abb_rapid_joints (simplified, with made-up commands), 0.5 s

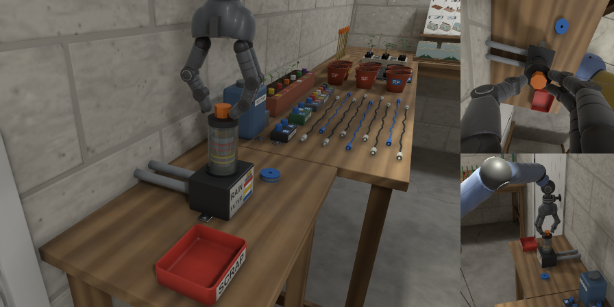R joints 132 13 -117 104 -64 35 -27, 700 54 213, 1 0 -100, -90 -44 -1, 37, tips 0 -30 176, 15 29 178, -15 30 178. Torso joints 514. Camera 272 492 398, 61 -67 -42, -73 -68 2
MoveAbsJ [132.3,12.8,-116.7,103.6,-64.3,35.4,-26.8], v10, fine, tool0;
g_MoveTo 37.4;
Set_thumb [0.0,-30.5,176.5];
Set_index [15.2,29.1,178.0];
Set_middle [-15.2,29.7,178.2];
Set_torso [514.4];

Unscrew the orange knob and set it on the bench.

MoveAbsJ [129.5,14.1,-112.8,103.2,-69.2,33.4,24.9], v40, fine, tool0;
g_MoveTo 37.6;
Set_thumb [0.0,-30.6,176.4];
Set_index [15.2,29.2,177.9];
Set_middle [-15.2,30.1,177.5];
